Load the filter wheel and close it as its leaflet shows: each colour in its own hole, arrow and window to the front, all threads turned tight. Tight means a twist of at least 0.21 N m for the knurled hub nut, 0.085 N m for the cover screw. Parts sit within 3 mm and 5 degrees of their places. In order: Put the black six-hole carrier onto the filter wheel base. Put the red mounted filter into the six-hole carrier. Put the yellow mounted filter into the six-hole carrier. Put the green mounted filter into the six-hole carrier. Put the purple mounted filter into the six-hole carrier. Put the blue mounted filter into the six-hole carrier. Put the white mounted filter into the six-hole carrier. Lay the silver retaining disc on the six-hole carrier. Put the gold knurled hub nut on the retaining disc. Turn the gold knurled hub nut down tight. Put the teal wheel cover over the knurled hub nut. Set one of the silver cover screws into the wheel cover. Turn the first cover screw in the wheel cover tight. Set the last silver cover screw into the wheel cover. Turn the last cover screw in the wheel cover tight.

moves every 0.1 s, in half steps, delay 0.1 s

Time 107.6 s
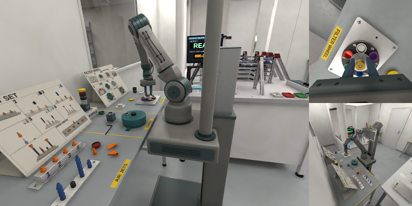C521 R488594539500600501409500457030e486477472

R483500548
R479500537
R481500505e484508496
R498500467
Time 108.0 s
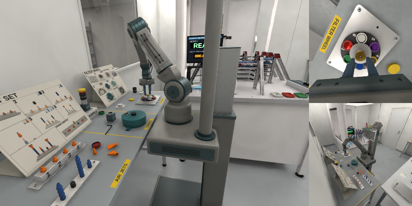C521 R485594545500600501409500458030e483480476

R515500452
R523500465
R519500493
R502500531
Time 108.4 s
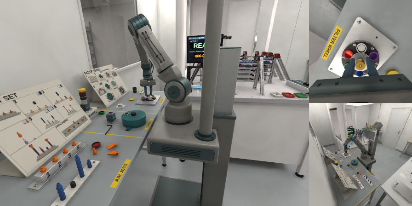C521 R488594539500600501409500458031e485478472

R483500548
R479500537
R481500505
R496500467
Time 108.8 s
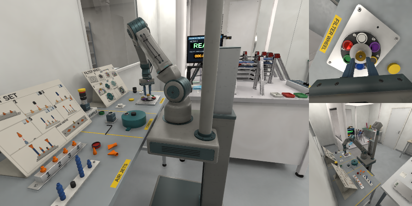C521 R485594545500600501409500458030e483481476

R515498450
R523498463
R519498493
R502500531
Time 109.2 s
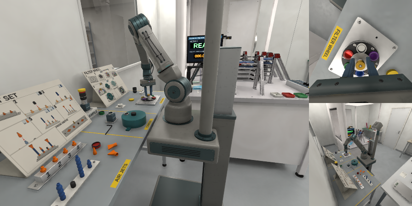C521 R488593539500600501409500457030e486477472

R483502548
R477500537
R481500505e484508496
R496500467
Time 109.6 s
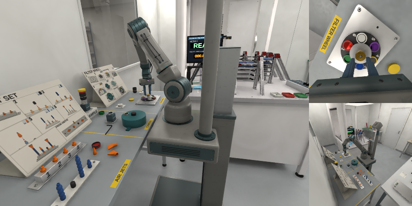C521 R484594545500600501409500458030e482481475

R515500452
R523500463
R519500493
R500500530
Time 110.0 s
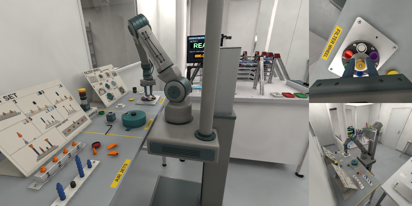C521 R488594538500600501409500458030e485478472

R481500548
R479500535
R481500505
R498500469
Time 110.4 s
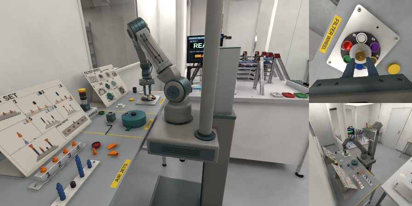C521 R485594545500600501409500458030e483481476

R517500452
R524500461
R519498493
R502498531
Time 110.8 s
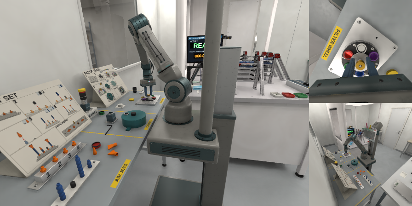C521 R488594539500600501409500458030e485477472

R483500550
R477500537
R481500509
R493500481
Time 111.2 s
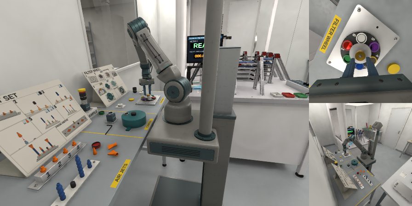C521 R484594545500600501409500458030e483481476

R506500473e500490482
R509500479
R509500491
hold
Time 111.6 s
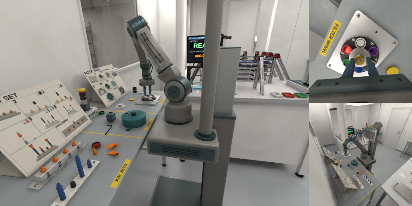C521 R486594542500600502409501458031e483479473

hold
hold
R500500502500500500470
hold
hold
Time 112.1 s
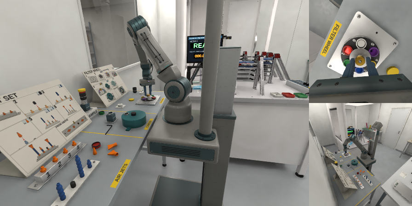C521 R486594542500600501409500458029e483479474

hold
R500500500500502500500
R500500498500518500500
R498500498500534500500
R498500498500542502500
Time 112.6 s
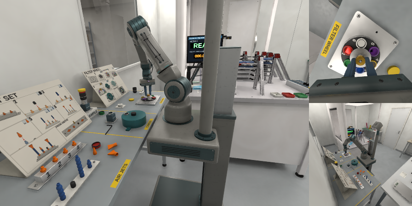C521 R486594542500600501407500462025e483479474

R498500498500544502500
R498500498500544500500
R498500498500542500500
R498500498500532502500
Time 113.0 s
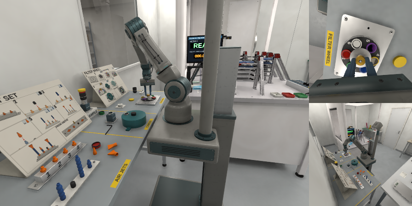C521 R486594542500600501400500493025e480481472

R498500498500522502500
R498500498500518500500
R498498498498516500500
R498498498498516500500
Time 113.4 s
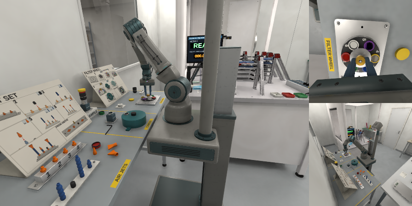C521 R487594542500600502401500511025e478482472

R498498498500516502500
R498500498500516502500e491506495
R498500498500514500500
R498500498500514500500
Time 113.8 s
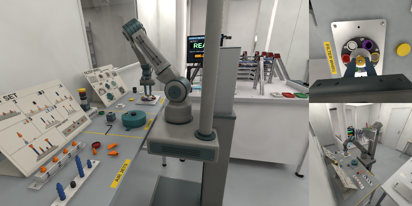C521 R487594542500600501403499523025e476483471

R498500498500516500500
R498500498500516500500
R496500497500516502500
R496500497498516502500
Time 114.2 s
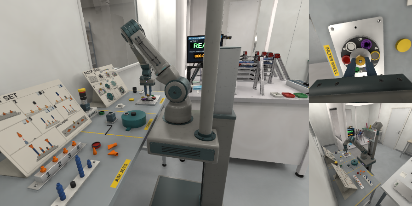C521 R487594542500600502405500532025e475484471

R496500497498516502500
R496500497500516500500
R498498498500516500500
R496500497500516502500
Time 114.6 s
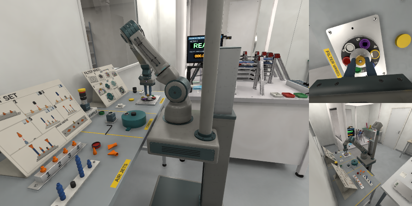C521 R487594542500600501409499542025e474485470

R496500497500516502500
R496498497500516502500
R496498497500516500500
R496498497500518500500
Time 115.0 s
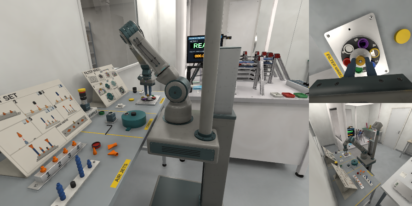C521 R487594542500600501415499552025e473485470

R500500500500494500500
hold
R500500500
hold
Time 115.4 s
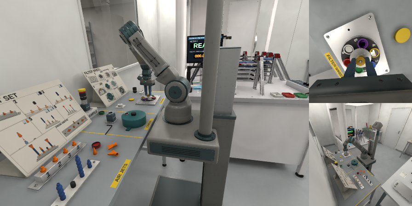C521 R487594542500600501414499552025e473485470

hold
R500500500500506500500
R500500500500514500500
R500500500500520500500
R500500500500522500500
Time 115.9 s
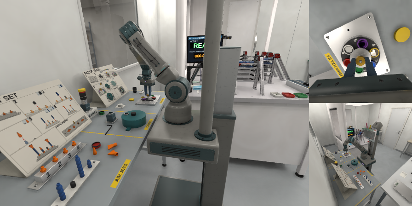C521 R487594542500600501417499556025e472486470

R500500500500520500500
R500500500500518500500
R500500500500516500500
R500500500500512500500
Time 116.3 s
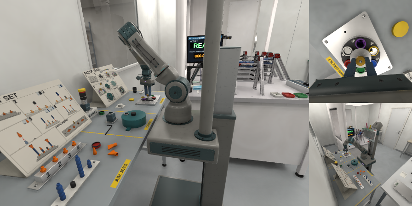C521 R487594542500600501424499565026e471487470

R500500500500508500500
hold
hold
hold
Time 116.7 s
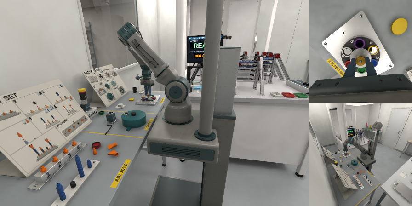C521 R487594542501600501427500568026e471487469

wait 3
R502502500
hold
hold
R502502500500508500500
R500502500500514500500
R500502500500516500500
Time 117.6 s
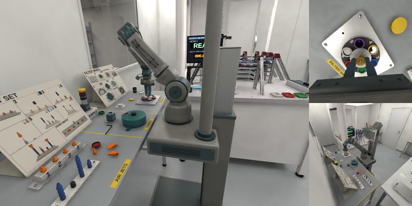C521 R487594542500600501430500571026e470487470

R500502500500514500500
R500502500500512500500
R500500500500510500500
R500500500500508500500
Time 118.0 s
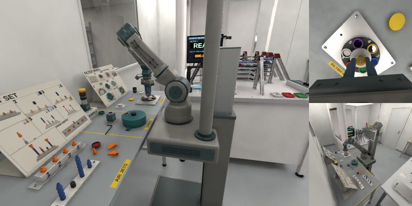C521 R487594542501600501436500577027e470488469

R500500500500506500500
R500500500500506500500
R500500500500508500500
R500500500500512500500
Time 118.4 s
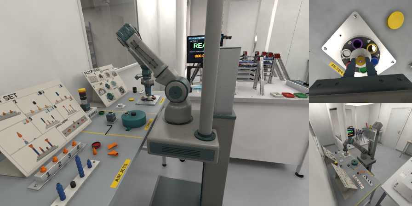C521 R487594542501600501438500578027e469488469

R500500500500514500500
R500500500500514500500
R500500500500516500500e490508497
R500500500500516500500
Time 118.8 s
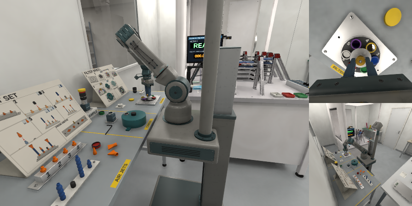C521 R487594542501600501447500585027e468489469

R500500500502516500500
R500502500502516500500
R500502500500514500500
R500502500500514500500
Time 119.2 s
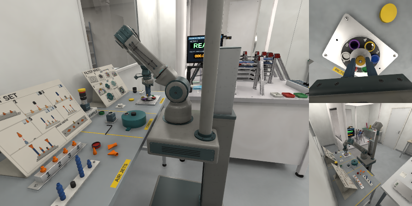C521 R487594542501600502455499589027e467490468

R500500500500514500500
R500500500500514500500
R500500500500514500500
R500500500500516500500
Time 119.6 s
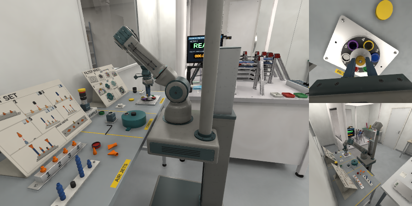C521 R487594542501600501464499593027e466491468

R500500500500516500500
R500500500500514500500
R500500500500514500500
R500500500500514500500
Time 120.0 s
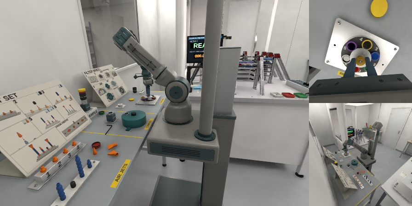C521 R487594542501600501475499597026e465492468

R500500500500514500500
R500502500500514500500e490510499
R500502500500512500500
hold
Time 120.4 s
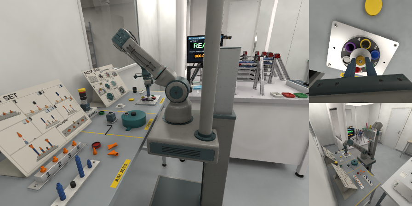C521 R487594542501600501486499599025e463494468

R500500500500504500500
hold
hold
R500500500500510500500
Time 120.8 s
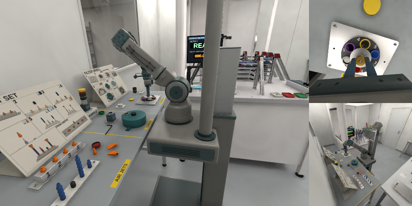C521 R487594542501600501487499599025e463494467

R500500500500518500500
R500500500500516500500
hold
hold
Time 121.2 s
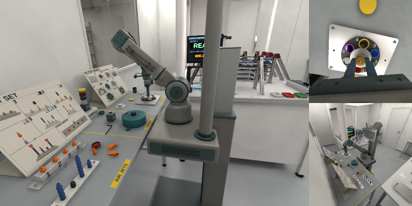C521 R487594542501600501495499600026e462495467

R500500500500502500510
hold
hold
hold
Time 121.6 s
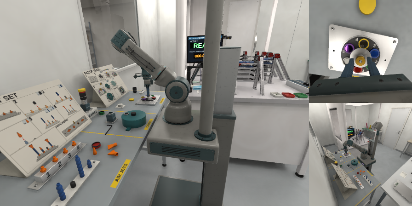C521 R487594542501600501495499600036e462495467

R500498500
R502478500
R505458505500502500503
R520452529500510500500
R536460560500520500500e512510546
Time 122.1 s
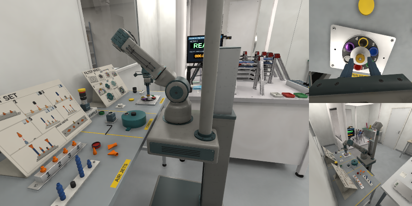C521 R488588543501600501497499600039e464493467

R551476584500526500500e514526575
R554488588500526502500e518532585
R546494573500522502500
R533498551500514500500
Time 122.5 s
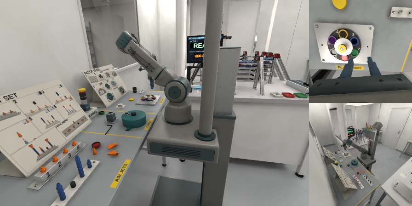C521 R498583560501600500515500599039e468499484

R517500525500508500500
hold
R500500500
hold
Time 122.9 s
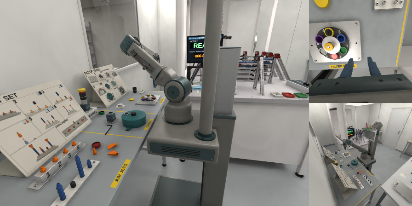C521 R501583565500600500521500598039e469500487

hold
hold
B500500502
B499500507
B497500516
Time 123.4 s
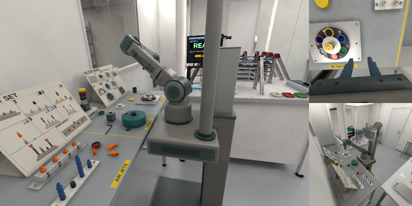C521 R500583564501600500520500598039e469500486

B496500526
B495500535
R498500500 B494500543
B492500550
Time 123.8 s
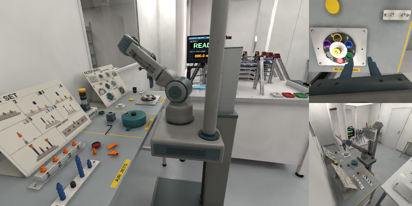C521 R490583559501600500511500599039e466500478

R498500498 B491500556
B491499562
B490499569
R500498500502498500500 B489499574
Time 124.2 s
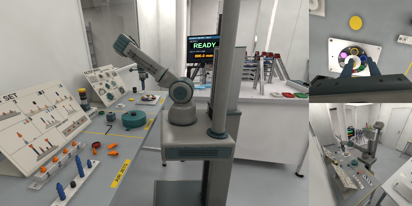C521 R472583546501600500492500600039e464500462

R500498500 B488499577
R500500500500500500500 B488499580
B487499583
R500500500 B487499584
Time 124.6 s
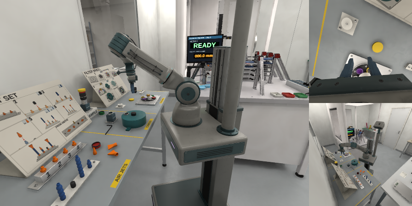C521 R456583528500600501472500596039e464500447

B487499585
B487499585
B487499583
B488499581
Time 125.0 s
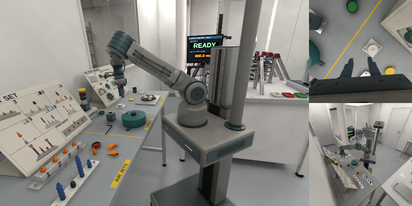C521 R441583502500600501449500586039e469500426

B489499578
B489499574
B489499568
B490499562
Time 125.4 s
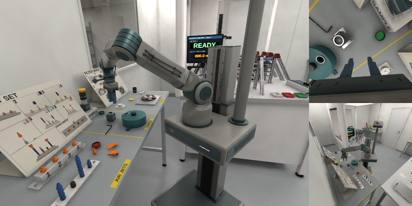C521 R433583473500600501429500570039e481500404

B491499556
B493499549
R502500502 B494499542
B495499534
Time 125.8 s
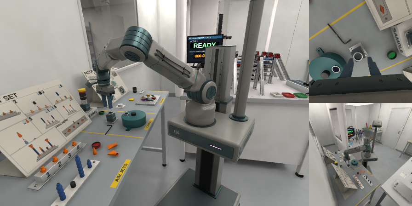C521 R432583456500600501420500560039e488500395

B496499525
B497500517
R500500502 B498500508
B496500506
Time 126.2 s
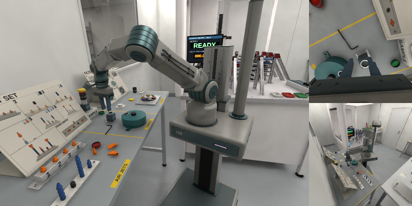C521 R433583448500600501416500554039e494500390

B487499512
B475499524
R502498500 B462498534
B451498542
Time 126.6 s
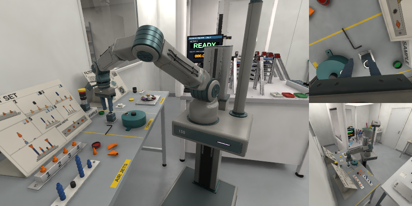C521 R437583447500600501413500550039e499500392

B443497550
R502498500 B438497556
B436496559
B437496559
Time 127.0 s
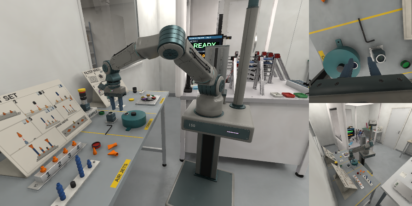C521 R451583447500600501406500535039e520500402

B440497555
B446497548
B454498541
B465499532
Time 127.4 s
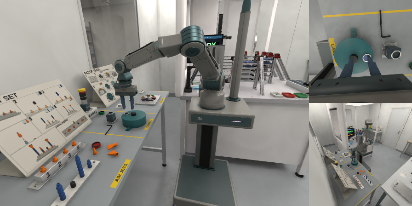C521 R465583449500600500402500520039e541500416

R498502500 B477499519
R498502500 B490500509
hold
hold
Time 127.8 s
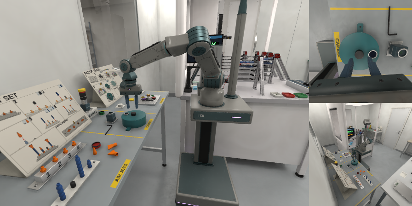C521 R469583452500600500401500515039e549500424

R500500500
hold
hold
R503506494500498500500 B500500500
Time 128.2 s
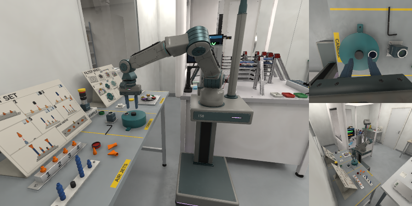C521 R469583451500600501401500515039e549500424

R508510489
R507508491502498500500
hold
hold
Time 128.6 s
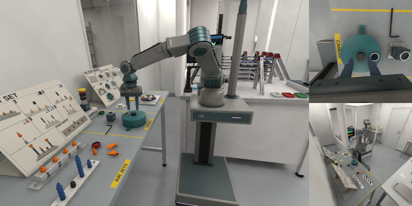C521 R470584450500600501401499514039e550500423

hold
R498516502
R498532502498500500500
R500536500
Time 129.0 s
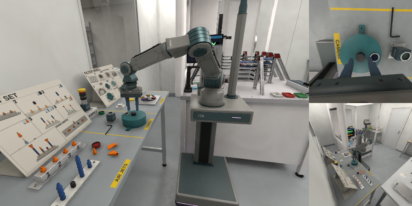C521 R470587450500600501401499513039e549501422

R500528500
R502516500
hold
hold
